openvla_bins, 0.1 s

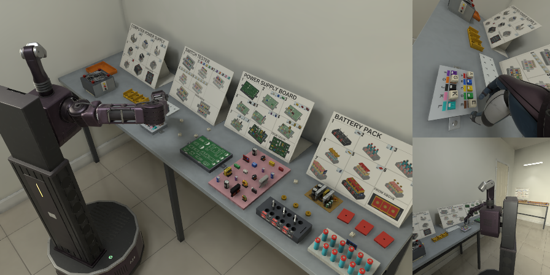R -234 -98 1951, 6 82 56, -7 -56 83, 16, tips 13 20 105, 12 60 105, 6 37 62, -9 34 55, -18 34 49. Base. Camera 1210, -6 -77 -64

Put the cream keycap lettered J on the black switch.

135 125 130 132 149 145 50 128 128 128 128 128 128 128 128 128 128 128 128 128 128 128 128 128 128
